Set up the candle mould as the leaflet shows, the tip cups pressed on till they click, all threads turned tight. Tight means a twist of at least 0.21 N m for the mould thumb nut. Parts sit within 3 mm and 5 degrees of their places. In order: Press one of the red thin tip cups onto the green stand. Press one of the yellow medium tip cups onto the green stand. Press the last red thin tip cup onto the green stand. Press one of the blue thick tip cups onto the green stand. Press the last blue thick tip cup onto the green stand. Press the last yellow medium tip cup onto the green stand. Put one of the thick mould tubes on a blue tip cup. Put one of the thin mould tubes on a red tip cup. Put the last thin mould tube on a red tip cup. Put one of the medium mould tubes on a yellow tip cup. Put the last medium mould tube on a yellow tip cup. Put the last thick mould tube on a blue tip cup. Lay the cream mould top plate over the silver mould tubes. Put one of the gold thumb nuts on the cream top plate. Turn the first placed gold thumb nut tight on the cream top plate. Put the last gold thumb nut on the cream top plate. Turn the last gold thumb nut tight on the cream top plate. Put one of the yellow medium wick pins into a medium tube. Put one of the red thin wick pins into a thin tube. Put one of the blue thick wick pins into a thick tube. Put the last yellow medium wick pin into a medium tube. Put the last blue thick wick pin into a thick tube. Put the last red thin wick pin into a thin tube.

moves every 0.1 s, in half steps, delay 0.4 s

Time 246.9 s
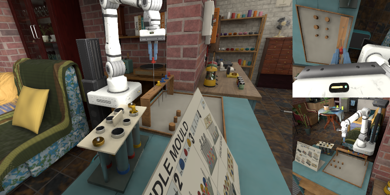C523 R505521429500600500401500516011e447448501

R447502400499496501500
R447502400497496500500
R447502400497496500500
R447502400499496501500
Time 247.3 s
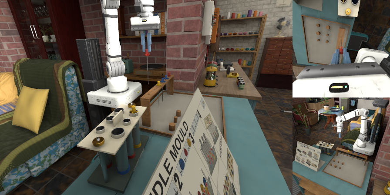C523 R496515411500600501401500514011e451449492

R446500402499496501500
R446502402499496501500
R446502402
R449502402500496500500
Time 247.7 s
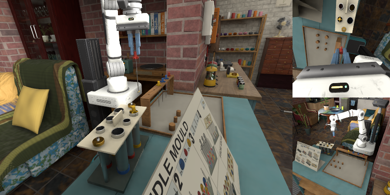C523 R485516391500600501401500511011e453452478

R449500402
R447500403499496501500
R449504405499496501500
R455518416
